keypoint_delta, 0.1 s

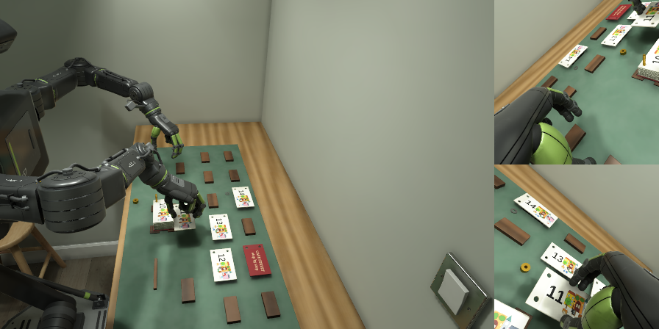R -139 665 780, 1 100 0, 98 -1 19, 41, tips 14 19 124, 24 74 125, 6 76 125, -10 43 56, -22 42 51. L -256 664 1102, -6 98 -20, -96 0 27, 60, tips 15 -9 124, 24 -84 125, 6 -84 125, -10 -40 66, -21 -39 60. Base. Camera 1587, 3 53 84, 100 -6 0

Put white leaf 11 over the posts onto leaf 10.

R463500535513500504484500498t502516497i499493499m500492498r500500501l501499501 L500501500495499501504499499t500500500i500500500r500500500l501500500 B500500500
